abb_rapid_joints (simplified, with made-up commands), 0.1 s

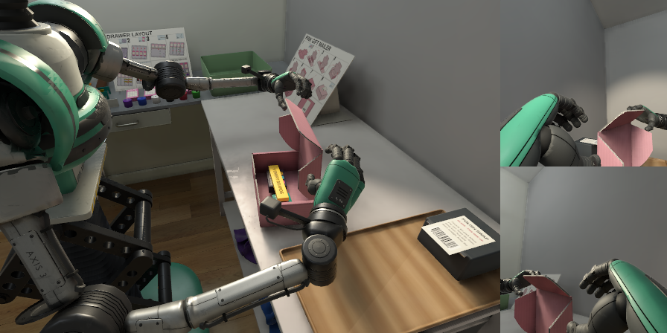R joints 14 32 0 92 126 -53 -49, 533 -191 999, 22 90 -36, 66 13 74, 50, tips 15 14 124, 21 79 125, 4 79 125, -12 80 122, -28 82 110. L joints 56 25 -30 42 138 -80 -61, 601 131 1003, -16 -92 -37, -54 39 -74, 50, tips 15 -14 125, 21 -80 126, 4 -79 125, -13 -80 122, -27 -82 109. Torso joints 271. Base. Camera 274 -613 1346, 20 78 -59, 96 -27 -3
T_ROB_R: MoveAbsJ [14.0,32.4,-0.1,91.9,126.3,-52.5,-49.2], v10, fine, tool0;
T_ROB_R: g_MoveTo 50.5;
T_ROB_R: Set_thumb [14.8,13.9,124.0];
T_ROB_R: Set_index [20.5,79.5,125.5];
T_ROB_R: Set_middle [3.8,79.3,125.3];
T_ROB_R: Set_ring [-12.5,79.8,121.8];
T_ROB_R: Set_little [-27.7,82.1,109.6];
T_ROB_L: MoveAbsJ [55.7,24.9,-30.0,42.1,138.0,-79.6,-61.4], v10, fine, tool0;
T_ROB_L: g_MoveTo 50.1;
T_ROB_L: Set_thumb [15.0,-14.4,124.6];
T_ROB_L: Set_index [20.9,-79.6,125.5];
T_ROB_L: Set_middle [4.2,-79.4,125.3];
T_ROB_L: Set_ring [-12.6,-80.0,121.6];
T_ROB_L: Set_little [-27.4,-81.7,109.1];
Set_torso [270.9];
Set_base [0.0,0.0,0.0];

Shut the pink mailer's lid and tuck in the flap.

T_ROB_R: MoveAbsJ [14.3,31.7,-1.1,92.5,125.4,-51.4,-49.1], v40, fine, tool0;
T_ROB_R: g_MoveTo 50.2;
T_ROB_R: Set_thumb [14.9,14.3,124.1];
T_ROB_R: Set_index [20.5,79.7,125.5];
T_ROB_R: Set_middle [3.9,78.8,125.2];
T_ROB_R: Set_ring [-12.5,79.9,121.9];
T_ROB_L: MoveAbsJ [53.6,25.1,-29.8,46.3,137.8,-77.1,-60.6], v200, fine, tool0;
T_ROB_L: g_MoveTo 49.9;
T_ROB_L: Set_thumb [15.0,-14.3,124.6];
T_ROB_L: Set_index [21.6,-79.5,125.5];
T_ROB_L: Set_middle [4.2,-79.9,125.3];
T_ROB_L: Set_ring [-12.6,-79.9,121.5];
T_ROB_L: Set_little [-27.4,-82.5,109.1];
Set_base [0.1,0.0,0.0];
